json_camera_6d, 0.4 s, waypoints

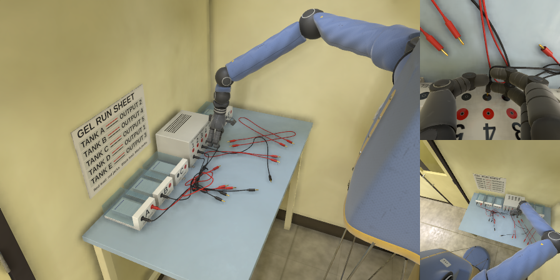R 27 21 1722, -11 86 50, -35 44 -83, 1, tips 0 -13 159, 15 9 160, -15 12 160. Base. Camera 1016, -2 -83 -55
{"arm": {"position": [0.027, 0.021, 1.722], "rotation": [0.932, 0.262, -0.252, -0.347, 0.436, -0.830], "gripper": 0.001, "thumb": [0.000, -0.013, 0.159], "index": [0.015, 0.009, 0.160], "middle": [-0.015, 0.012, 0.160]}, "base": [0.000, 0.000, 0.000]}

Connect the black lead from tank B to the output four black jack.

{"arm": {"position": [0.019, 0.019, 1.725], "rotation": [0.932, 0.261, -0.251, -0.346, 0.436, -0.831], "gripper": 0.000, "thumb": [0.000, -0.008, 0.155], "index": [0.015, 0.007, 0.158], "middle": [-0.015, 0.006, 0.158]}, "base": [0.000, 0.000, 0.000]}
